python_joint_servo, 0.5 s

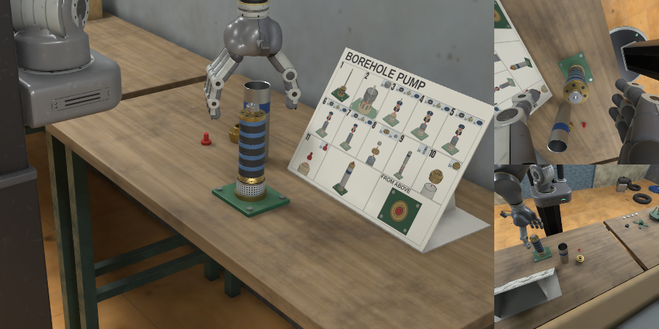R joints -39 38 -80 133 34 60 116, 390 -180 221, 1 0 -100, -89 45 0, 135, tips 0 -81 176, 30 78 178, 0 78 178, -30 77 178. Torso joints 794. Base. Camera -523 -1358 806, 55 71 -44, 80 -60 2
arm.servo_j([-0.686, 0.655, -1.388, 2.323, 0.597, 1.048, 2.030])
arm.gripper.move(0.135)
arm.move_thumb(0.000, -0.081, 0.176)
arm.move_index(0.030, 0.078, 0.178)
arm.move_middle(0.000, 0.078, 0.178)
arm.move_ring(-0.030, 0.077, 0.178)
torso.move(0.794)
base.move(0.000, 0.000, 0.000)

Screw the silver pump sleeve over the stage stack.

arm.servo_j([-0.626, 0.509, -1.279, 2.320, 0.467, 0.927, 1.626])
arm.gripper.move(0.103)
arm.move_thumb(0.000, -0.067, 0.176)
arm.move_index(0.030, 0.059, 0.178)
arm.move_middle(0.000, 0.059, 0.178)
arm.move_ring(-0.030, 0.059, 0.178)
